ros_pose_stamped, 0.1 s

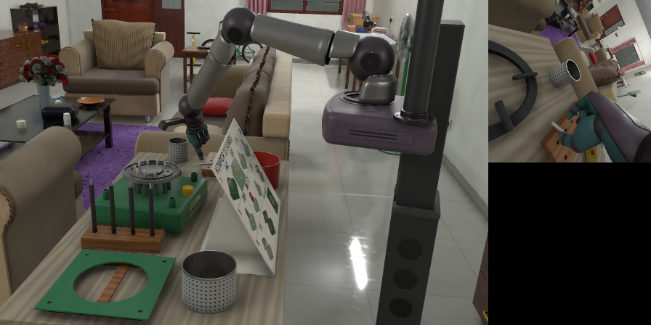R 625 -216 69, -26 -16 -95, 54 -84 0, 15, tips 15 25 125, 15 67 126, 6 44 74, -10 41 66, -21 39 59. Base. Camera -37 1343 666, 29 -89 -35, -95 -31 3
pose: {position: {x: 0.6253, y: -0.2159, z: 0.0692}, orientation: {x: 0.948, y: 0.280, z: -0.147, w: 0.041}}
gripper: {position: 0.0153}
thumb: {thumb_x: 0.0150, thumb_y: 0.0252, thumb_z: 0.1247}
index: {index_x: 0.0150, index_y: 0.0674, index_z: 0.1256}
middle: {middle_x: 0.0064, middle_y: 0.0437, middle_z: 0.0741}
ring: {ring_x: -0.0096, ring_y: 0.0407, ring_z: 0.0657}
little: {little_x: -0.0215, little_y: 0.0393, little_z: 0.0590}
base: {forward: 0.0000, left: 0.0000, turn_left: 0.000}

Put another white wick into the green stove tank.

pose: {position: {x: 0.6279, y: -0.2133, z: 0.0702}, orientation: {x: 0.938, y: 0.277, z: -0.203, w: 0.057}}
gripper: {position: 0.0111}
thumb: {thumb_x: 0.0150, thumb_y: 0.0292, thumb_z: 0.1247}
index: {index_x: 0.0150, index_y: 0.0647, index_z: 0.1256}
middle: {middle_x: 0.0063, middle_y: 0.0435, middle_z: 0.0737}
ring: {ring_x: -0.0096, ring_y: 0.0407, ring_z: 0.0654}
little: {little_x: -0.0214, little_y: 0.0393, little_z: 0.0588}
base: {forward: 0.0000, left: -0.0001, turn_left: 0.000}
